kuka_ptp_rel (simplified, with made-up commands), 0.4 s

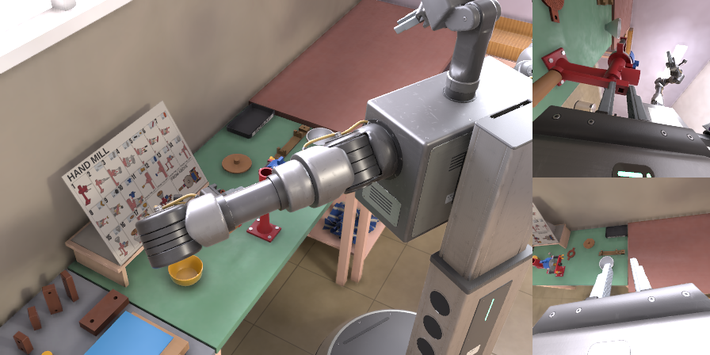R joints 111 66 -78 130 -66 1 -55, 511 -272 1112, 60 45 -66, 60 -80 0, 32. L joints 46 85 -90 107 1 53 -48, 373 345 861, 19 -97 -17, -7 -18 98, 21. Torso joints 659. Base. Camera -634 892 1908, 64 -40 -65, -53 -85 0

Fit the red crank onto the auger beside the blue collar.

R: PTP_REL {A1 -0.07, A2 0.06, A3 -0.02, A4 -0.08, A5 0.06, A6 0.01, A7 -0.13}
L: PTP_REL {A1 -12.22, A2 -1.95, A3 -4.35, A4 -5.42, A5 24.67, A6 6.54, A7 10.82}
L: GRIP(9.2)
